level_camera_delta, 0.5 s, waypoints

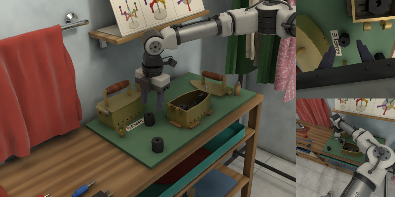R -23 504 900, -8 99 8, 77 11 -63, 54. Base. Camera 603, -3 47 88, 100 7 0

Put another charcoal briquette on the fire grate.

R487527503502498501500 B500500500
